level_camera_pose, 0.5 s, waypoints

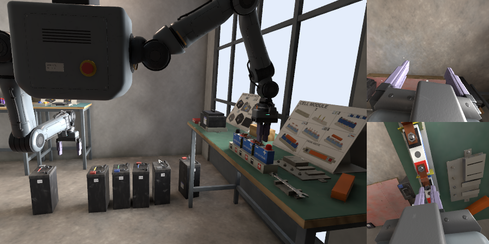R 345 232 908, 0 100 0, 99 0 13, 16. L -629 424 1188, 0 100 0, 100 0 6, 94. Base. Camera 1175, 1 19 98, 100 -3 0
R586558477500600500599500513016 L343606547500600500600500506094 B500500500

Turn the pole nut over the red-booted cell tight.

R588558478500600500526500597016
